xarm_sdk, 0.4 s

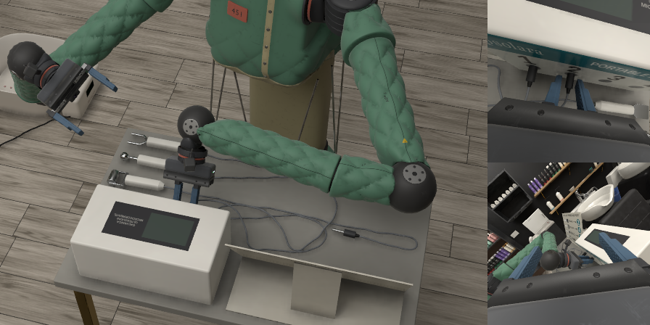R 717 -112 330, 20 97 -12, 88 -23 -42, 110. L 710 89 69, 59 12 -80, 19 -98 -1, 27. Camera 1683 736 1595, -58 -29 -76, -44 90 -1
right.set_servo_cartesian([717.3, -111.7, 329.5, -105.8, -64.1, 3.0])
right.set_gripper_position(850)
left.set_servo_cartesian([710.0, 88.6, 69.4, -179.4, -37.3, 10.3])
left.set_gripper_position(207)

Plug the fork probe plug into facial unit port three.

right.set_servo_cartesian([716.5, -111.2, 330.1, -105.8, -64.1, 3.0])
left.set_servo_cartesian([663.3, 131.1, 88.8, -179.9, -37.2, -5.0])
